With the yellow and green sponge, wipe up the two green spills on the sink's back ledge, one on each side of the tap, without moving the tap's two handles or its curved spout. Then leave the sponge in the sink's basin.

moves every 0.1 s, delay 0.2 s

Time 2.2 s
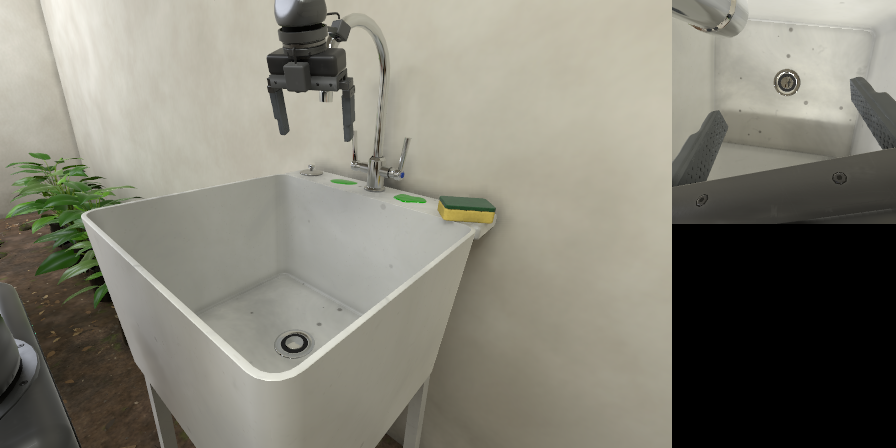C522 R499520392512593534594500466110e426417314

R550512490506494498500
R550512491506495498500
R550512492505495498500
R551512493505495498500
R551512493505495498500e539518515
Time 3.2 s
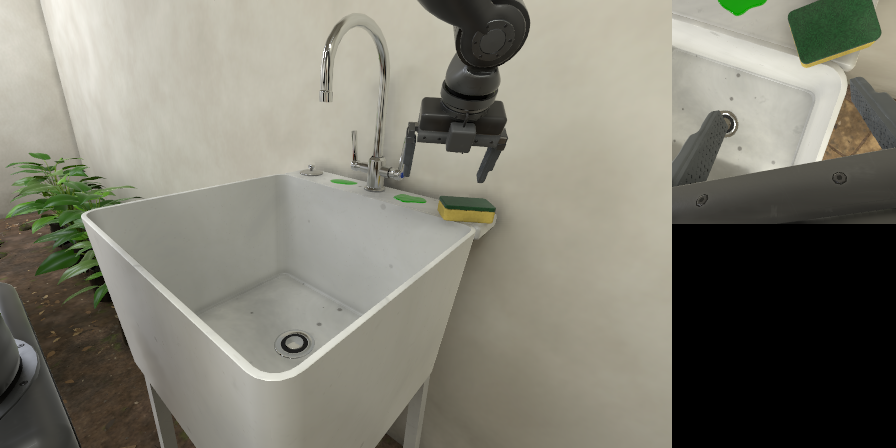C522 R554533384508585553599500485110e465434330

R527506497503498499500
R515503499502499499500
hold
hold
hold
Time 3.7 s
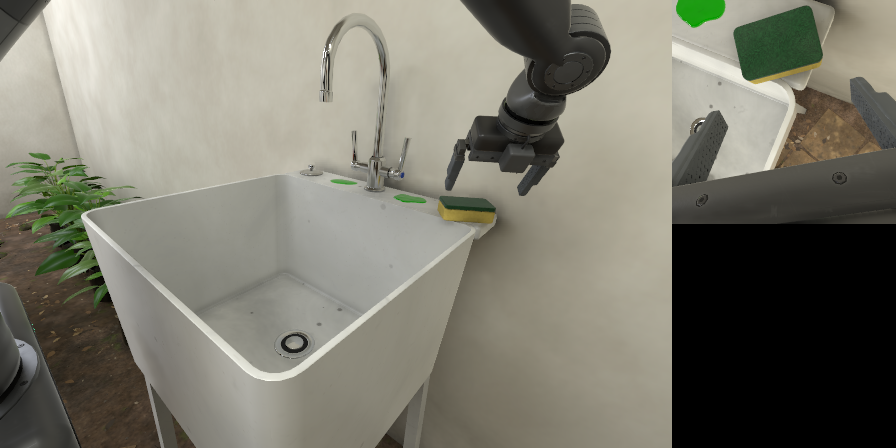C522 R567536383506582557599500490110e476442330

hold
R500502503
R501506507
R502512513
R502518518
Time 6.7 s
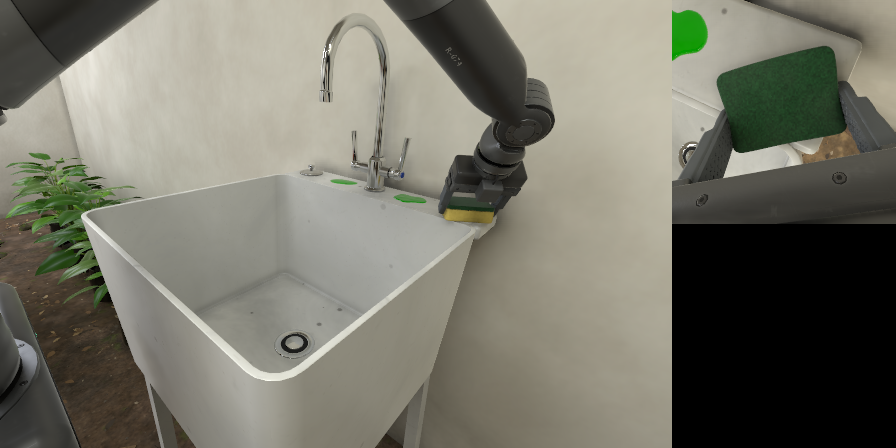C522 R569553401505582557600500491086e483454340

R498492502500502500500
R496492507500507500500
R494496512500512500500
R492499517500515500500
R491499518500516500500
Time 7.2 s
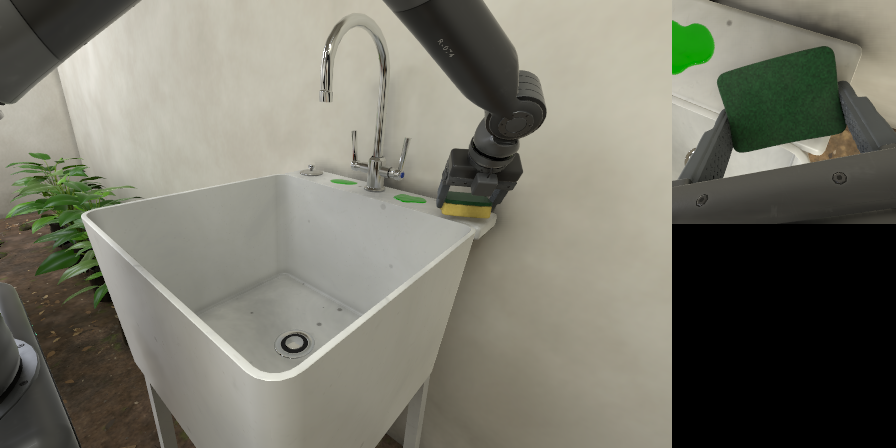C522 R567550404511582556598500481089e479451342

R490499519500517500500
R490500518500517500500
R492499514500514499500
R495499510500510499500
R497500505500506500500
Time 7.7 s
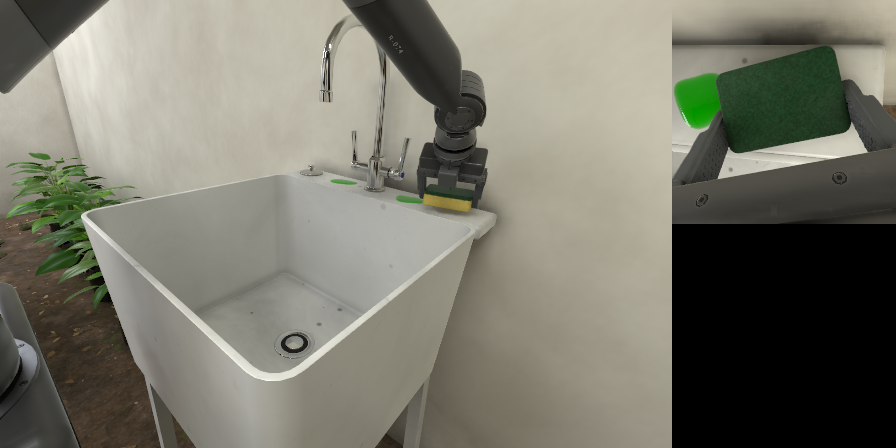C522 R562550413527582551588500453094e469447349

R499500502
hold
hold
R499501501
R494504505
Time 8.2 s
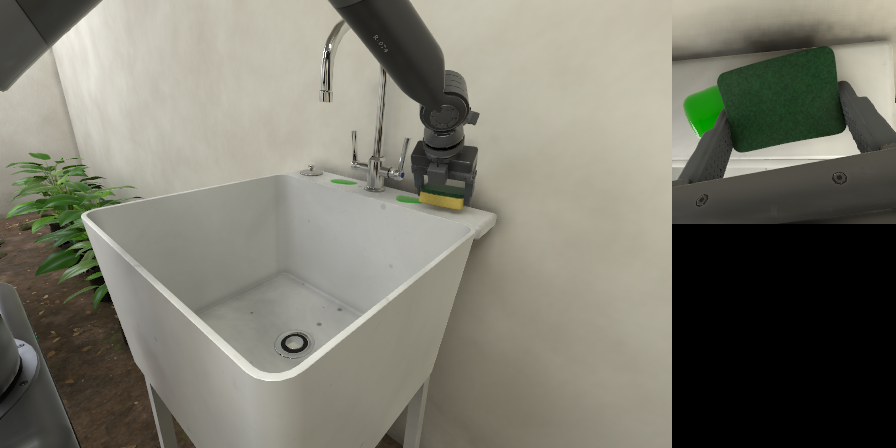C522 R561550415530582549586500448086e468447350

R488507510
R482509516
R479509519
R477506520e487500512
R476503520e485499512
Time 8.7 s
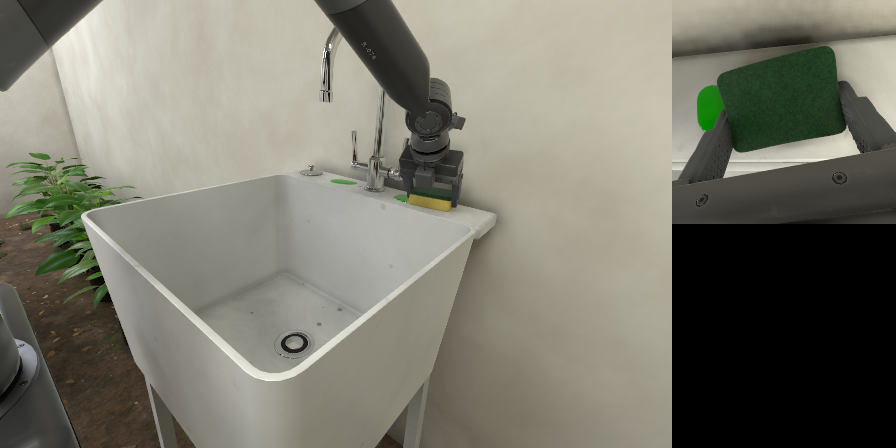C522 R555553421530582550586500448086e465447352

R476502516e487497507
R478502507
R477502495
R477502481499500501500
R475500471498500502500
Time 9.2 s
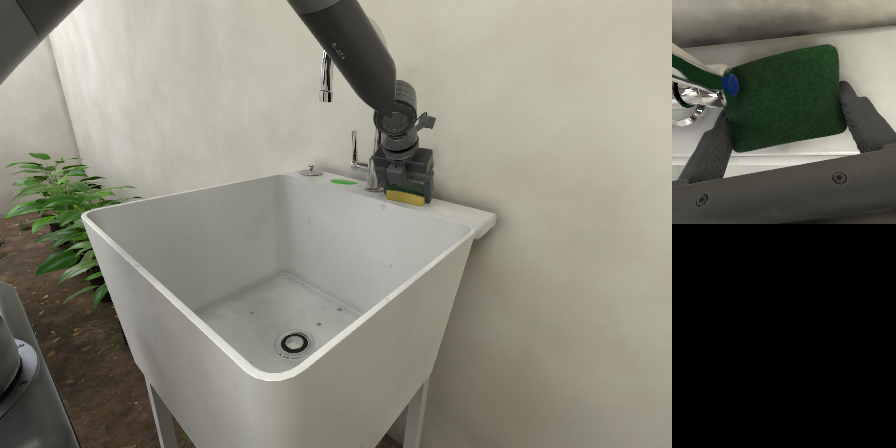C522 R543554425530581550586499448086e459443354

R472499466497500503500
R468498461496501503500
R465497457494502504500
R461495458493503504500
R457495463494504504500
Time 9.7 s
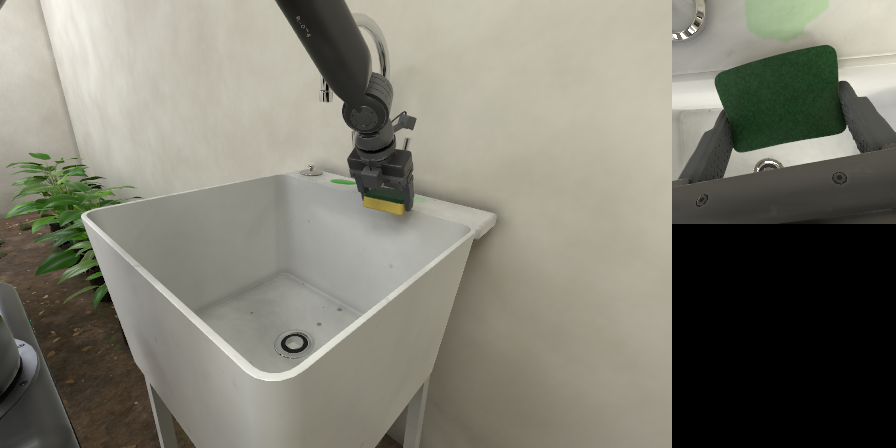C522 R527553407528585544585500447086e450432342

R453496477495505504500
R449496494496506504500
R449496512497506503500e456494509
R452497524498507501500e455499517
R455498533498507500500
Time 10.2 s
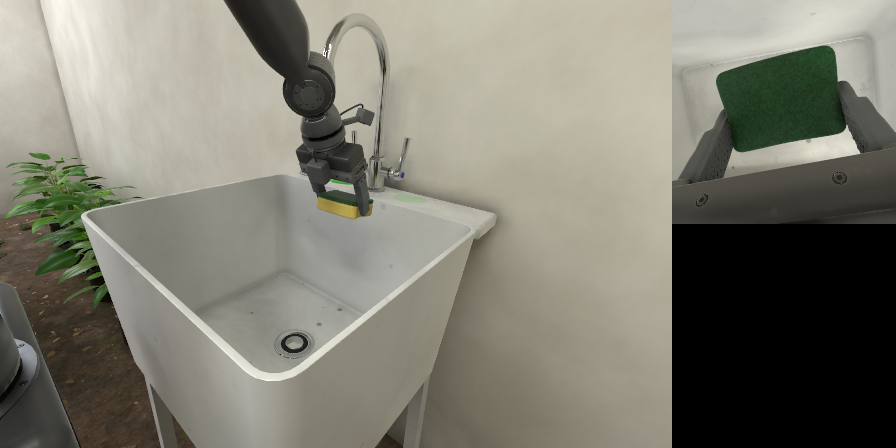C522 R502551398526590535579501439086e430424338

R458498537499507500500
R461498541500508500500
R466498544502508499500
R478499547503507498500
R493499549503506496500
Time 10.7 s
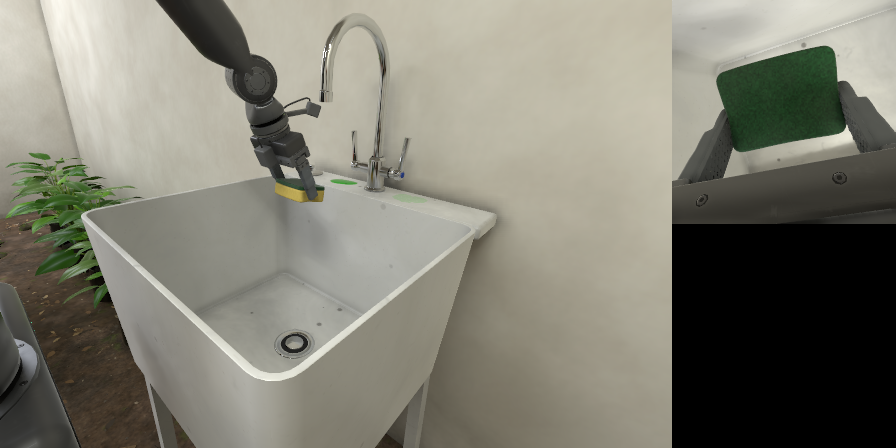C522 R480550418531590530570500429086e406429350

R512499548504505495500
R526500546506503494500e501525533
R535501542506502494500
R534504539505502494500
R531509533
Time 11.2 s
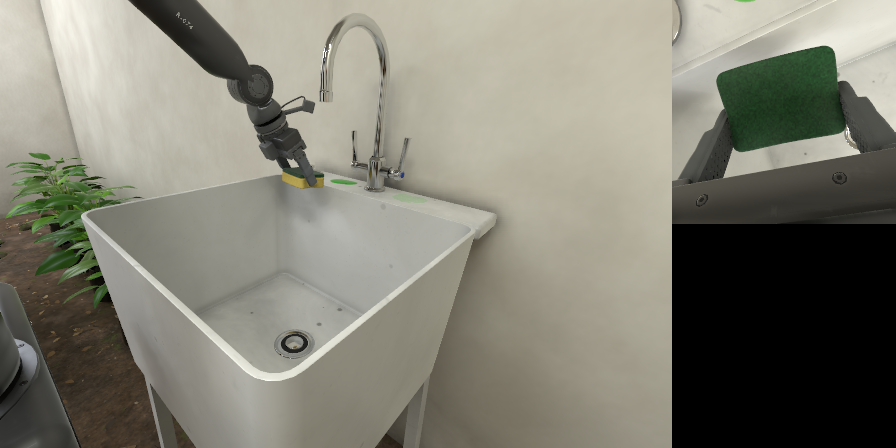C522 R487550443541584534564500423086e401443368

R527513529
R526509527
R524504525
R522502518
R521502508
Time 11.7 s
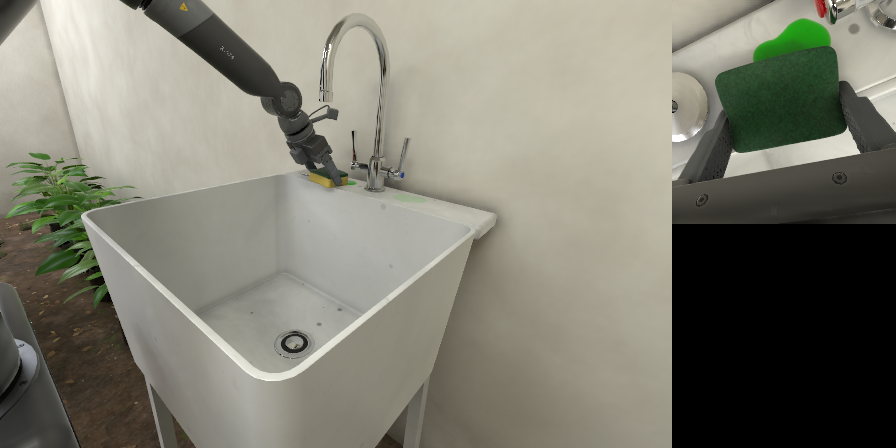C522 R501554460544582536563500422086e409455381

R517501496
R511501485
R498501477
R484500473
R475499471500500500500
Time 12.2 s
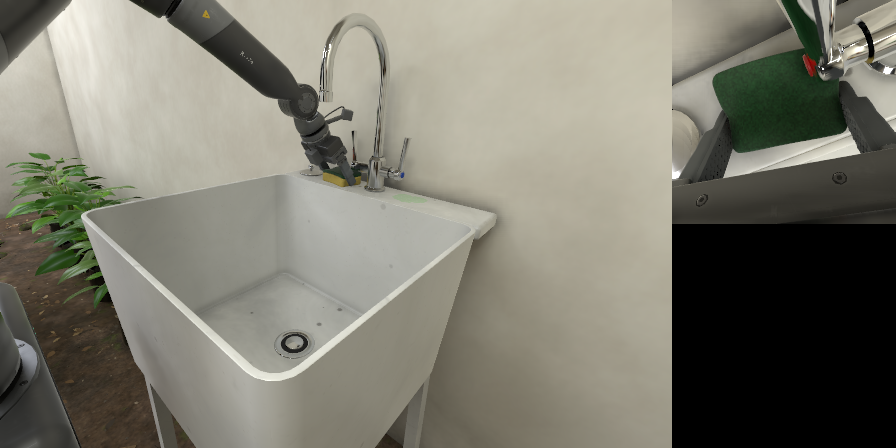C522 R507554457544582536563500422086e415454380

R471498469
R466497466
R465496465
R472496472
R481497481
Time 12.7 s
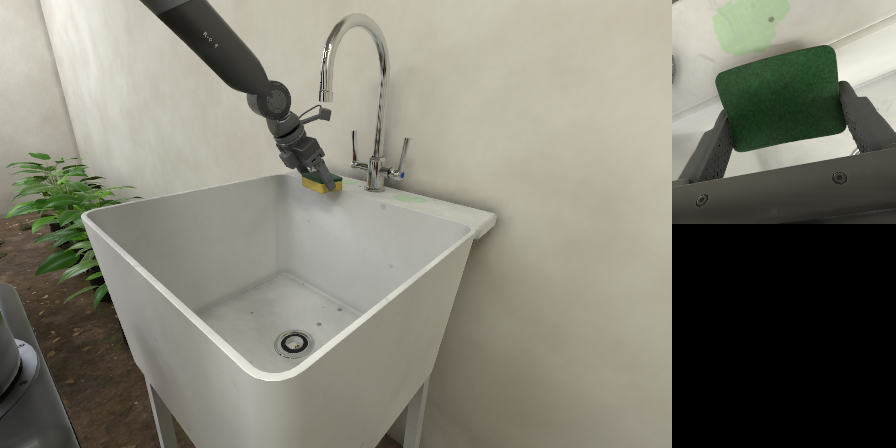C522 R491553440544582537563500423086e406441367

R490498491
R497499497
hold
hold
R500508499
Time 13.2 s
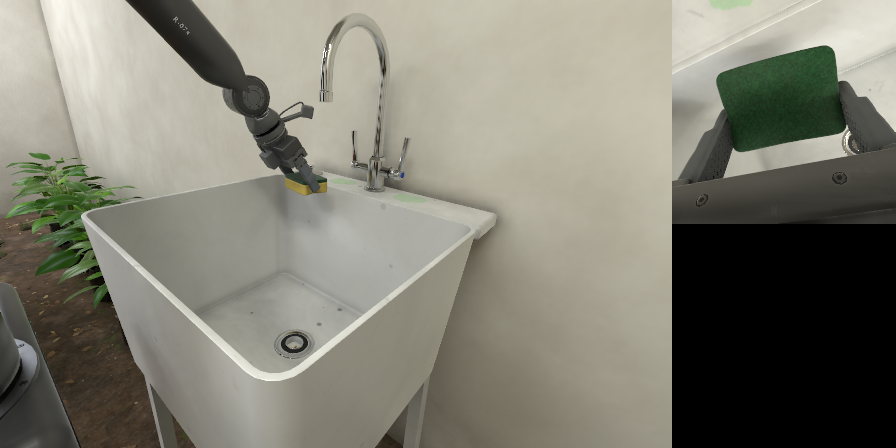C522 R486552435544582536563500422086e403438363

R498518498
R496532496
R495544495
R494551493
R493552493
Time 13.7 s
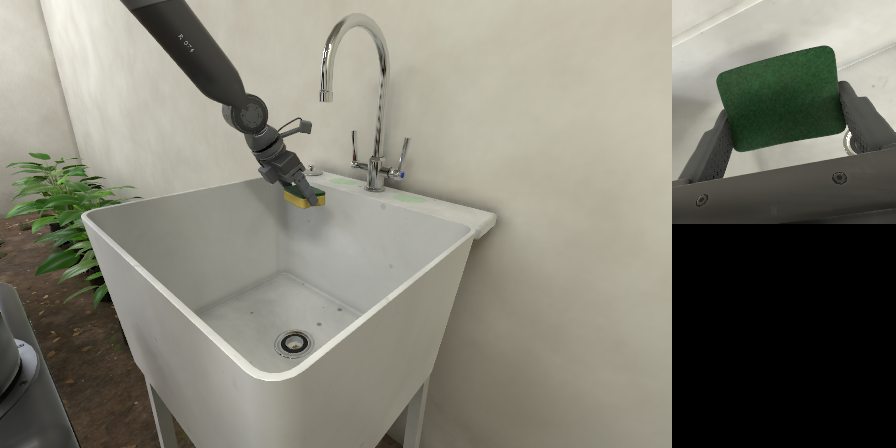C522 R484565434545582536563500422086e410441367

R493553493e540520518
R493553493500500500500e538525519
R493553493
R493553493
R493553493
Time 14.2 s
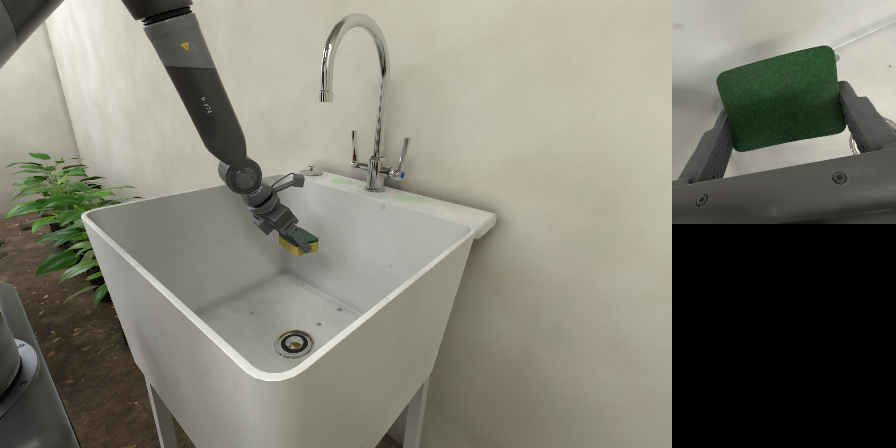C522 R481594430545582536563500422086e429453378

R493553494
R494549494
R495543495
R496534497
R498526499
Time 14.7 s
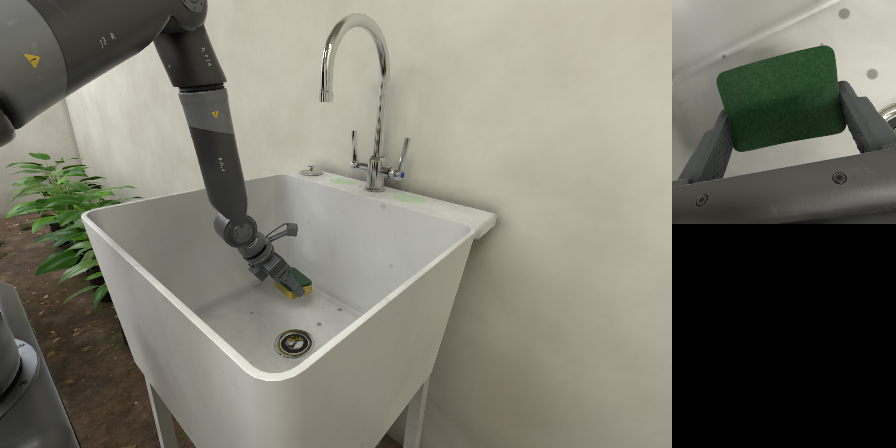C522 R477621427545582536563500422086e439474389

R500519499
R500515499
R500509500
hold
hold
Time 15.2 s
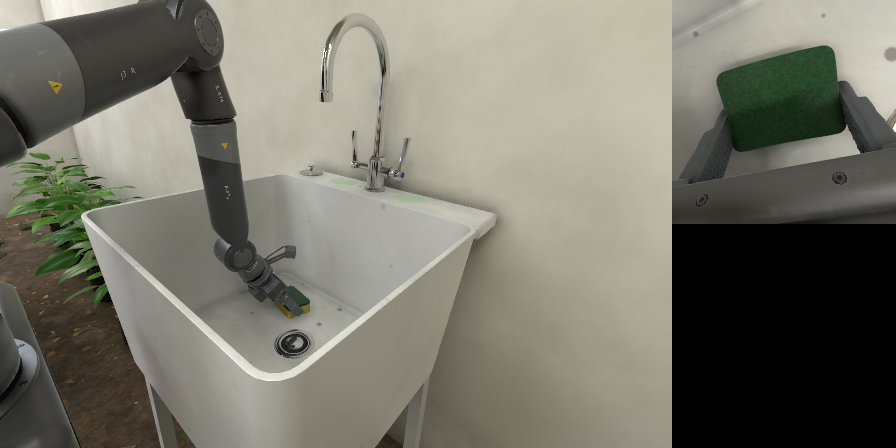C522 R477631427545582536563500422086e441483393

R500500499500500500524
hold
R500500500
hold
hold
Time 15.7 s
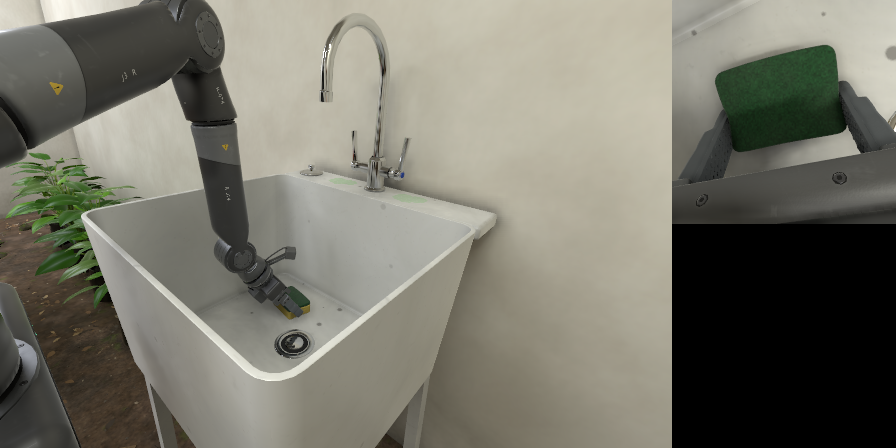C522 R477631426545582536563500422092e441483393

hold
hold
hold
R499499500
R497495498
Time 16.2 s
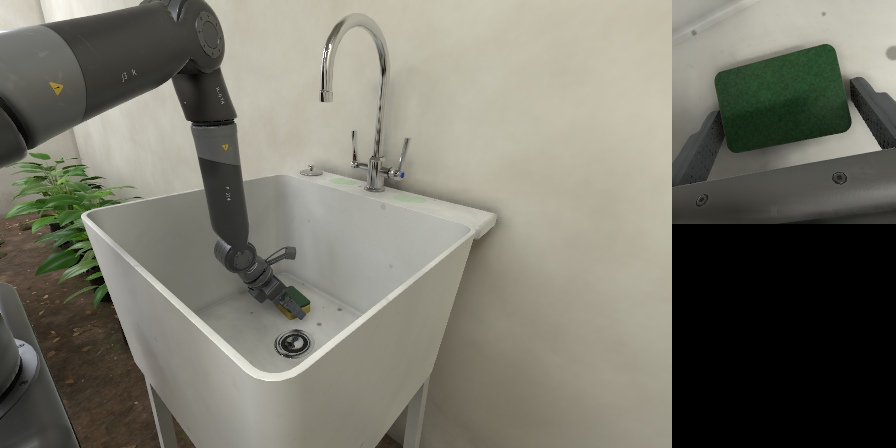C522 R477631427545582536563500422110e441483393

R494488495
R489476491
R486465489
R489457491
R493453494
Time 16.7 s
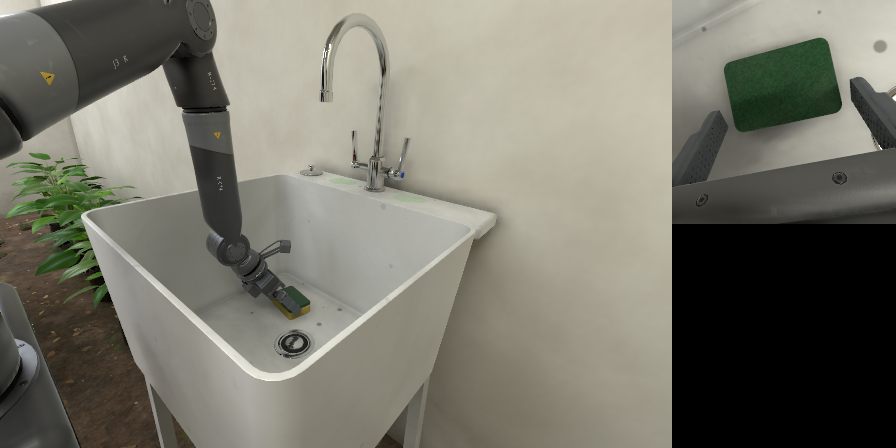C522 R473621423545582536563500422110e438474389

R496451496
R498451497
R498453497
R498457498
R498467499
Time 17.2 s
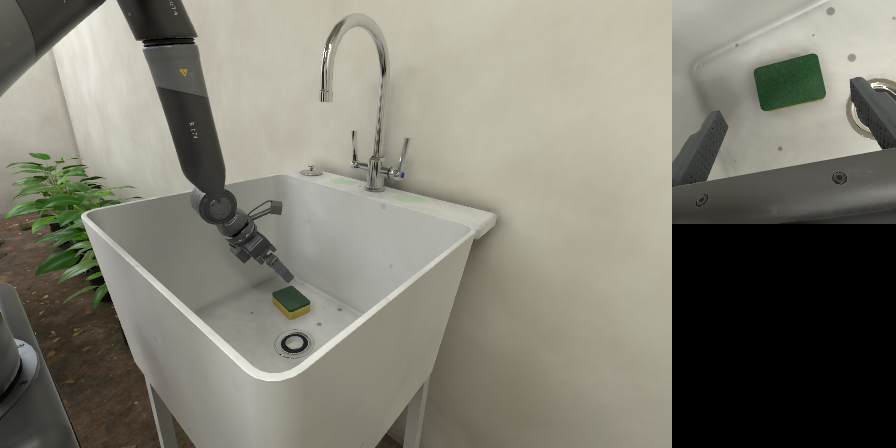C522 R470596421544582536563500422110e428451376

R499479499
R500490499
hold
hold
hold
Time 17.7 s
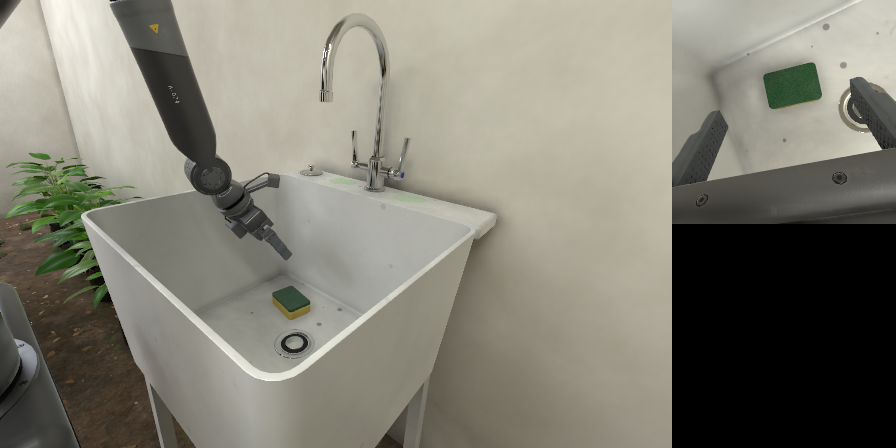C522 R470585420545582536563500422110e423443369

hold
hold
hold
hold
hold
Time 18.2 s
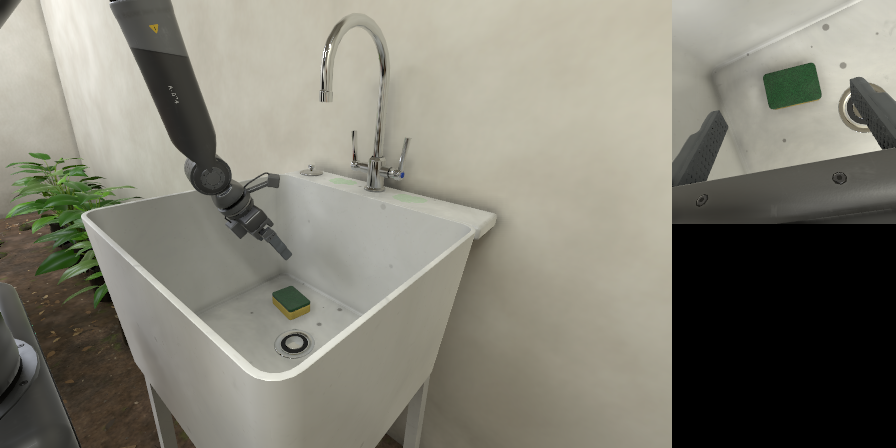C522 R470585420545582536563500422110e423443369

hold
hold
hold
hold
hold
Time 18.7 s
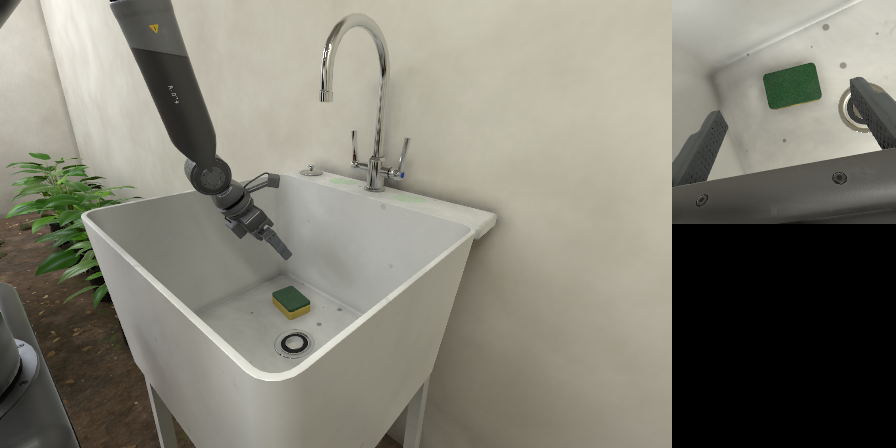C522 R470586420545582536563500422110e423443369

hold
hold
hold
hold
hold
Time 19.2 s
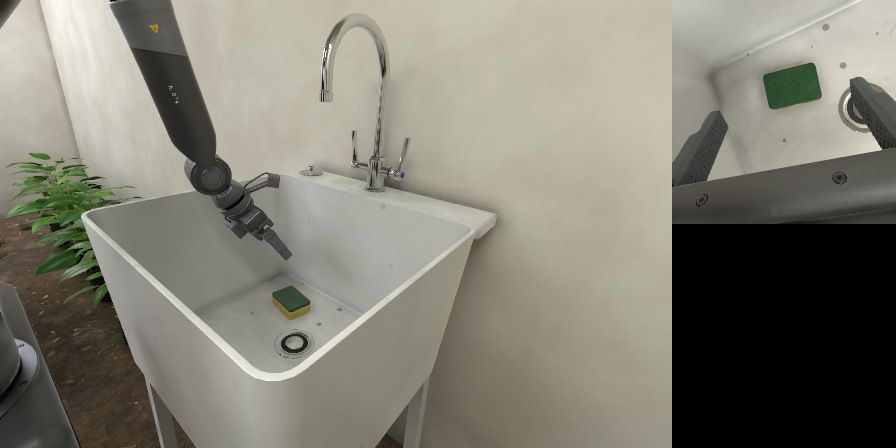C522 R470586420545582536563500422110e423443369

done
